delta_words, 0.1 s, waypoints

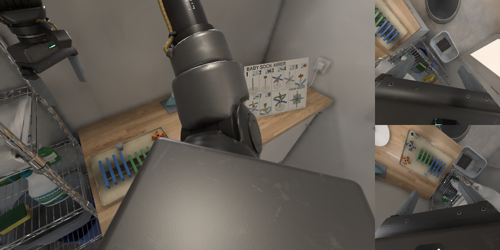R -306 252 375, 0 100 0, -26 0 -97, 98. L -397 273 12, 0 100 0, -28 0 -96, 110. Head -74 46. Camera 1624, 0 72 70, 100 0 0

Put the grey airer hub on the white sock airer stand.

R right 69 up 9 away 28 ccw 16 tipright 1 close 54 L right 1 tipaway 0 E504500
